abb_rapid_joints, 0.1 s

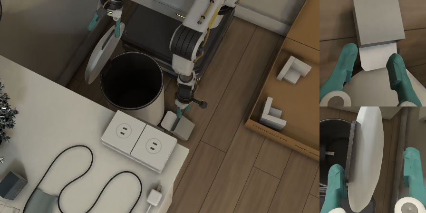R joints -20 -14 6 137 145 -33 26, 393 -85 608, 56 -10 -82, 33 -88 33, 72. L joints 0 83 -1 108 10 -28 -116, 365 204 137, 29 10 -95, 92 -29 25, 38. Torso joints 185. Camera 849 380 1546, -30 -18 -93, -46 89 -2
T_ROB_R: MoveAbsJ [-20.1,-14.4,5.9,136.7,145.4,-33.2,25.8], vmax, fine, tool0;
T_ROB_R: g_MoveTo 72.0;
T_ROB_L: MoveAbsJ [-0.4,82.5,-1.2,108.1,10.4,-27.9,-115.6], vmax, fine, tool0;
T_ROB_L: g_MoveTo 38.0;
Set_torso [184.6];

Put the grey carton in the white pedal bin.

T_ROB_R: MoveAbsJ [-20.0,-14.4,5.9,136.7,145.3,-33.2,25.9], vmax, fine, tool0;
T_ROB_L: MoveAbsJ [1.4,85.9,1.5,104.6,12.4,-25.8,-112.1], vmax, fine, tool0;
